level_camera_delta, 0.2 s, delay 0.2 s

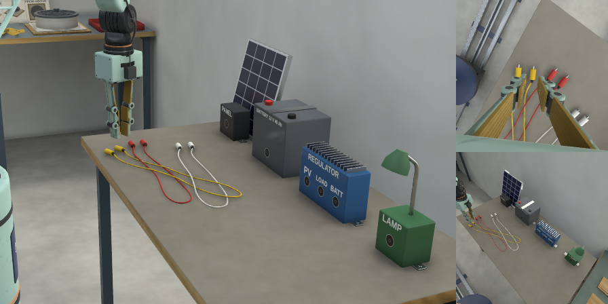R -308 677 1985, 0 100 0, 67 0 75, 28. Camera 1552, 1 35 94, 100 -3 0

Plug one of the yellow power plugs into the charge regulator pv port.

R500533502500497500500
